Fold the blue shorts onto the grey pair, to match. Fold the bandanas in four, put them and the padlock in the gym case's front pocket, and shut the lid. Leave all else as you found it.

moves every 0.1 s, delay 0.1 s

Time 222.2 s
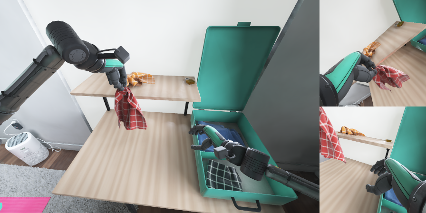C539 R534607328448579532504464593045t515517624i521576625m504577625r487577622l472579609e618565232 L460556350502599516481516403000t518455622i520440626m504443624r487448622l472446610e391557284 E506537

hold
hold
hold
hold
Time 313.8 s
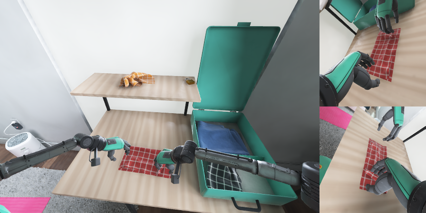C539 R505654319509600498411509544044t515518625i521576625m504577625r488577622l472579609e590575271 L445647334500600501416500446050t514486624i521421625m504421625r487420621l472418609e380568259 E506537

Rt500506499i500497500m500499500 L504504501500501500500
R500500500500500499500t500501500i500499500 L504504501
R500500500 L504504501500502500500
R500500500501500499500 L505503501
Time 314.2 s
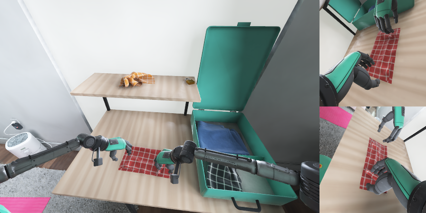C539 R505654319510599498411510544039t515521624i521574625m504576625r488576622l472578609e590575271 L447649335500600500415500447050t514486624i521421625m504421625r487420621l472418609e382570260 E506537

R500501500 L504503501
R500501499500500499500 L504504501500501500500
L504504502
R500500500500500499500 L504504502500501500500
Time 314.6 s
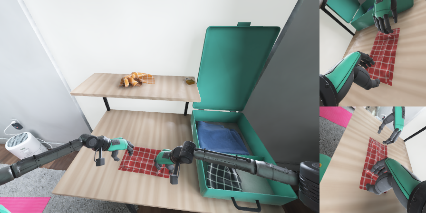C539 R505654319511599498411511545041t515519625i521575625m504576625r488576622l472578609e590576271 L448651335500600500414500449050t514486624i521421625m504421625r487420621l472418609e383572261 E506537

R500501501500500499500m500499500r500499500l500499500 L504503502
R500501500500500499500 L504504501500501500500
R501501500500500499500 L504504501
R500501500 L504504501
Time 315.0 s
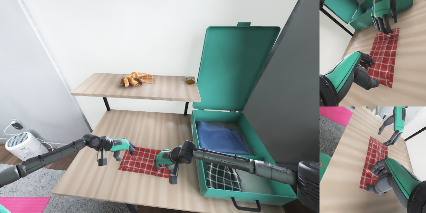C539 R505655319513599498411512545041t515519625i521575625m504575625r488576622l472577609e589576272 L450652336500600500414500450050t514486624i521421625m504421625r487420621l472418609e385574262 E506537

R500502500500500499500 L504504501501501501500
L504504501
R500501500 L504504501500501500500
R500501500 L504504501
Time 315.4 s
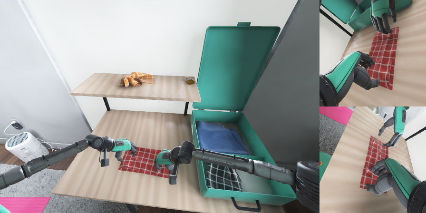C539 R505656319514599498411514544041t515519625i521575625m504575625r488575622l472577609e589576272 L452654336499600500413500451050t514486624i521421625m504421625r487420621l472418609e386575262 E506537

R500502500500500499500 L503504501
R500502500 L503504501500501500500
R500502500 L504504501
R500503500 L504505501
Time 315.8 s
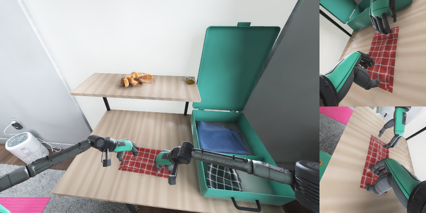C539 R505656319515599498412514544041t515519625i521575625m504575625r488575622l472577609e588576272 L453656337500600500413500452050t514486624i521421625m504421625r487420621l472418609e388577263 E506537

R500503500 L503505501
R500503500 L503504501
R500503500501500499500 L503504501
R500503500 L503505501
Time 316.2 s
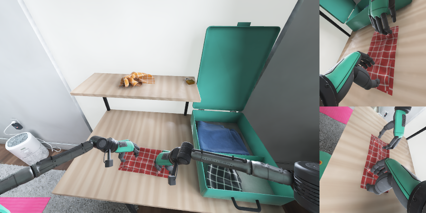C539 R505658319515599498412514545041t515519625i521575625m504575625r488575622l472577609e588577272 L455658337500600500412500452050t514486624i521421625m504421625r487420621l472418609e389578264 E506537

R500503500 L503505501
R500503500 L503504501
R500504500 L503504501500501500500
R500504500 L503505500
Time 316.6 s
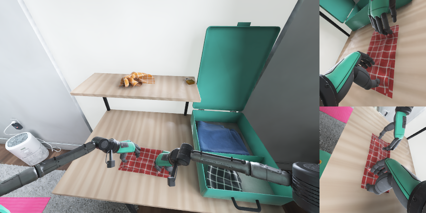C539 R505659319516599499412515545041t515519625i521575625m504575625r488575622l472577609e587577272 L456660338500600500412500452050t514486624i521421625m504421625r487420621l472418609e391580264 E506537

R500504500 L503505500
R500504500 L503505500
L502504501
R500502499 L502503500
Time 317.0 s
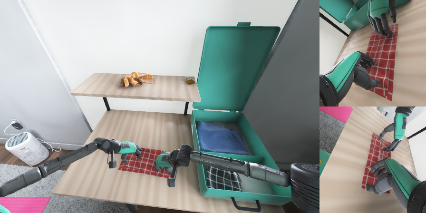C539 R505661319516599499412515545041t515519625i521575625m504575625r488575622l472577609e586578272 L457663338500600500412500453050t514486624i521421625m504421625r487420621l472418609e393581265 E506537

hold
Ri501500500
L499500500
hold
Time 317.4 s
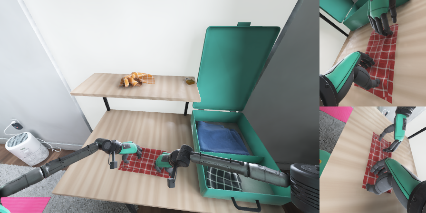C539 R505661319516599499412515545041t515519625i521575625m504575625r488575622l472577609e586578272 L458663338500600500412500453050t514486624i521421625m504421625r487420621l472418609e393582265 E506537

hold
R500500500 L500500500
hold
R500501500 L501501500
hold
R500501500 L500501500
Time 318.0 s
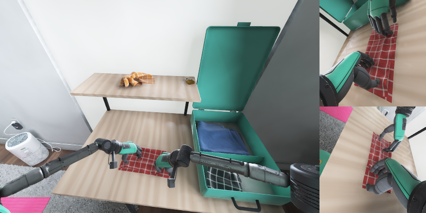C539 R505662319516599499412515545041t515519625i521574625m504575625r488575622l472577609e586578272 L457664338500600500412500453050t514486624i521421625m504421625r487420621l472418609e393582265 E506537

hold
R501501500 L500501500
hold
R503501500500499500500 Lm500499501
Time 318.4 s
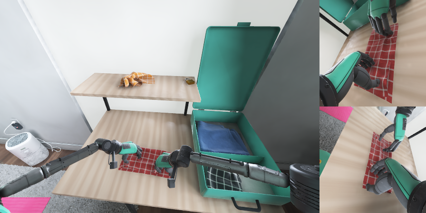C539 R505662319516599499412515545041t515519625i521574625m504575625r488575622l472577609e586578272 L458664338500600500412500453050t514486624i521421625m504421625r487420621l472418609e393582265 E506537

R505501500499498500500
R507501500499497500500 Li500499501
R508501500499496500500
R508501499499496500500
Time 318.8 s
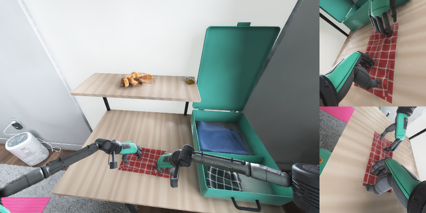C539 R507663319516599498410515542041t515519625i521574625m504575625r488575622l472577609e587578272 L458664338500600500412500453050t514486624i521421626m504421625r487420621l472418609e393582265 E506537

R508501499499497500500 Li500499500
R507501499500497500500 Li500499499m500498500
R507501500500497500500 L500501500
R507501500499497500500
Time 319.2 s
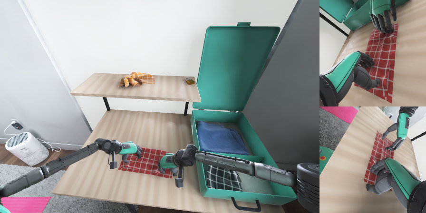C539 R510663318516599499408515537041t515519625i521574625m504575625r488575622l472577609e589577271 L458664338500600500412500453050t514486624i521421625m504421625r487420621l472418609e393582265 E506537

R508501500499497500500 L500500500
R507501499499496500500
R507501499499496500500i499500500
R508501499499497500500 L500501500m500499501
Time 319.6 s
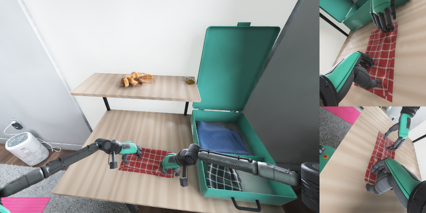C539 R513663318516599498406515532041t515519625i521575625m504575625r488575622l472577609e590575271 L457664338500600500412500453051t514486624i521420625m504420625r487420621l472418609e393582265 E506537

R508500499500497500500
R508500499500497500500
R508500499499497500500
R507500499499496500500i500498500
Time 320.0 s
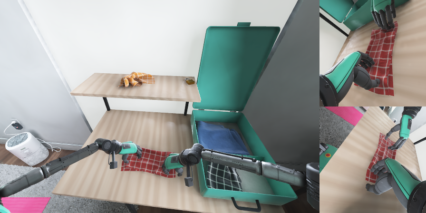C539 R516663318515599499405515528041t515519625i520576625m504575625r488575622l472577609e592575270 L458664338500600500412500453051t514486624i521420625m504420625r487420621l472418609e393582265 E506537

R507500500499496500500 Li500501500
R507500500499497500500i501497500
R507500500499497500500 L500500499
R505500500 Lm499499500
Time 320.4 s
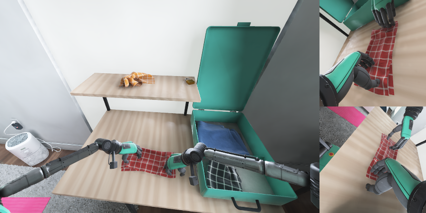C539 R519663317515599498404515523041t515519625i521574625m504575625r488575622l472577609e593574270 L458664338500600500412500453050t514486624i521421625m504420625r487420621l472418609e393582265 E506537

hold
hold
hold
R500499499 L499499501
R500497499i500499500l500501500 L499497501m500501500
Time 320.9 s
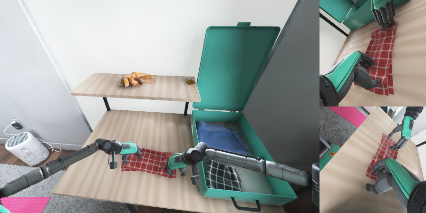C539 R520663318515599498404515522041t515519625i521574625m504575625r488575622l472577609e594573270 L458664338500600500412500453051t514486624i521421625m503419625r487420621l472418609e393582265 E506537

R499492501i499500500 L498491501500499500500
R497488502501500502500t500499500i500503500m500501500r500501500l500502500 L496485500501498500500
R493485503501499503500 L490479501501495499500
R490486504t500498500i500503500m500502500r500502500l500502500 L485476502501493499500
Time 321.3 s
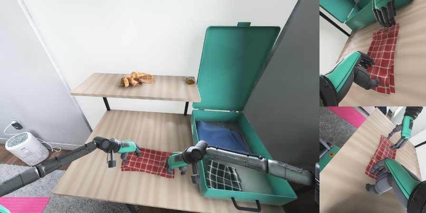C539 R519660318513599499403513522042t515519625i521575625m504575625r488576622l472578609e595572269 L456659338500600501413500451050t514486624i521421625m503420625r487420621l472418609e391580264 E506537

R485488508500499502500t500498500m500502500r500502500 L480474503501490499500
R481492510500499503500t500497500i500502500m500502500r500502500l500502500 L476476503501488499500
R478495511500499503500i500502500m500502500r500502500 L472476504502486499500
R477497512500500503500t500498500i500502500m500502500r500502500l500502500 L471477504502486499500
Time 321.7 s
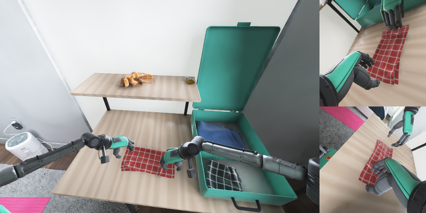C539 R513655321510599499403510520046t515516625i521577625m504577625r488578622l472580609e592572272 L447649340501600503422502438050t514486624i521421625m503420625r487420621l472418609e384573261 E506537

R476497512501500502500t500498500i500502500m500502500r500502500 L471477504502486499500
R476497512501499502500t500498500i500502500m500502500r500502500l500502500 L471477504502486499500
R477498512501499503500t500498500i500502500m500502500r500502500l500502500 L471477504502485499500
R477499512500499503500t500498500i500502500m500502500r500502500 L472476504502485499500
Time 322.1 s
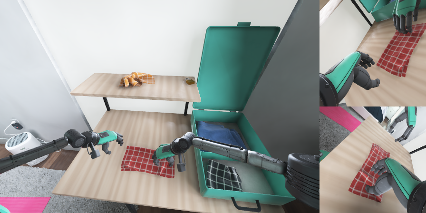C539 R503654327507600500402507519051t515514625i521580625m504580625r488580622l472583609e585574276 L435639342501600507436506423050t514486624i521421625m503420625r487420621l472418609e377563256 E506537

R478501511500499502500t500498500i500502500m500502500r500502500l501502500e479502510 L474475505502485499500
R478502510501499502500t500498500i500502500m500502500r500502500 L476474506502485499500
R480504510501499502500t500498500i500502500m500502500r500502500l500502500 L478472508503485498500
R480505509t500498500i500502500m500502500r500502500 L480470509503485497500
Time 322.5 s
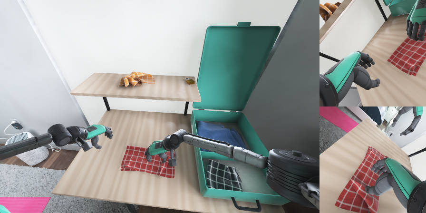C539 R493655331503600500402503518056t515512625i521582625m504582625r488583622l473585609e576575280 L425628344501599511454510412050t514486624i521421625m503420625r487420621l472418609e372551252 E506537

R481506509500499501500 L482471508503485497500
R482506508501499502500r500501500l500501500 L483473508503486498500
R485505506t500499500 L486477506502488499500
R489504504 L490483505502491499500
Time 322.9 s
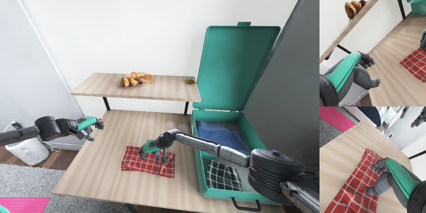C539 R485658335501600500401501516058t515510625i521584625m504584625r488584622l472587609e566578281 L417616348502599516474516405050t514486624i521421625m503420625r487420621l472418609e370539251 E506537

R494502503 L494490503501495499500
R497501502 L497495501500497499500
R499500501500500501500 L498497501
hold
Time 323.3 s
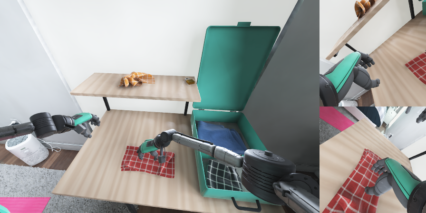C539 R483659336501600500401501516059t515510625i521584625m504584625r488584622l472587609e562579282 L415612349502598517481517403050t514486624i521421625m503420625r487420621l472418609e370535250 E506537

hold
R500500500
hold
R500502500
R500505500
R499509500
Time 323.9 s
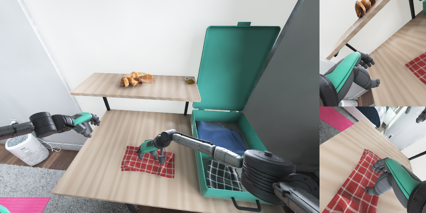C539 R483659336500600500401500516059t515510625i521584625m504584625r488584622l472587609e562579281 L415612349502599517481517403050t514486624i521421625m503420625r487420621l472418609e370535250 E506537

R499510499
R500509499
R500507500
hold
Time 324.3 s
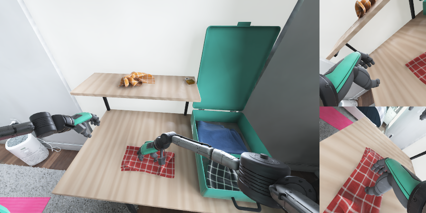C539 R483663336500600500401500516059t515510625i521584625m504584625r488584622l472587609e560581280 L415612349502599517481517403050t514486624i521421625m503420625r487420621l472418609e370535250 E506537

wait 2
R500500500
R500501500
R500502500
R500503500
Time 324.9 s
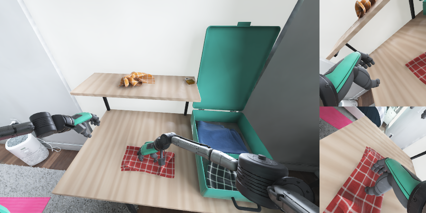C539 R483664336500600500401500516059t515510625i521584625m504584625r488584622l472587609e559581280 L415612349502599517481517403050t514486624i521421625m503420625r487420621l472418609e370535250 E506537

R500504500
hold
Rm499501500
hold
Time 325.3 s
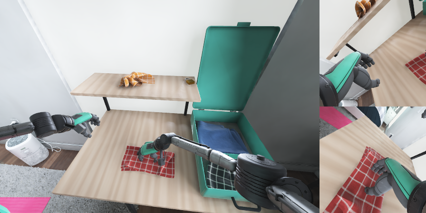C539 R482664337500600500401500516060t515509624i521584625m504583625r488584622l472587609e558581280 L415612349502598517481517403050t514486624i521421625m503420625r487420621l472418609e370535251 E506537

Rt500503500i500498500m500499501r500498500l500498500
R501503499t500505500i500497500m500499500r500494500l500493500
Rt501514499i500493500m500497500
Rt501522497i500489499m500494499r500495500l500496500
Rt502524496i500488498m500493499r500496500l500497500
